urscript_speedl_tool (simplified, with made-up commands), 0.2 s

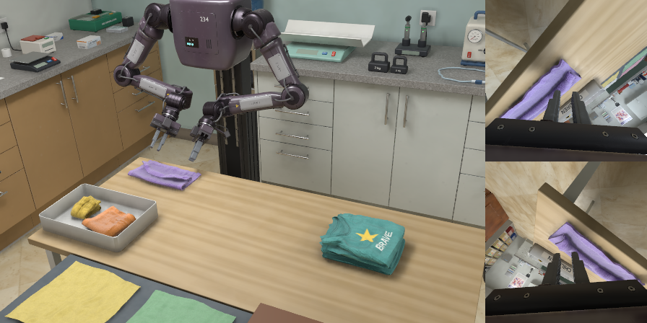R -390 915 1856, -38 61 -70, 85 52 -1, 18. L -234 915 1749, -38 60 -70, 35 -60 -71, 18. Base. Camera 985, -2 47 88, 100 5 0

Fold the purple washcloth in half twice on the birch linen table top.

right: speedl(in_tool([-0.001, -0.001, -0.015, -0.03, 0.01, 0.02]), a=5)
right: rq_move(214)
left: speedl(in_tool([-0.004, 0.000, -0.013, 0.04, 0.02, -0.01]), a=5)
left: rq_move(213)
set_base([0.000, 0.000, 0.00])
